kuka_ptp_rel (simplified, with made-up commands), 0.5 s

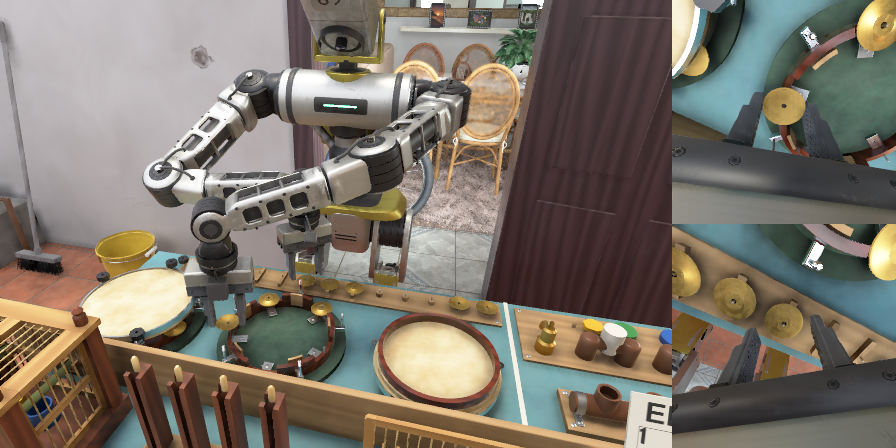R joints 60 25 -92 126 -121 94 -120, 255 -43 845, 0 0 -100, 65 -76 0, 54. L joints 82 -17 -103 45 -88 77 83, 470 -126 868, 0 0 -100, -35 94 0, 43. Torso joints 432. Base. Camera 998 214 1398, -85 -21 -48, -25 97 0

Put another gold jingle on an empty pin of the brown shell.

L: PTP_REL {A1 -1.65, A2 -0.57, A3 -0.80, A4 -1.59, A5 -0.58, A6 -1.20, A7 -0.73}
L: GRIP(32.8)
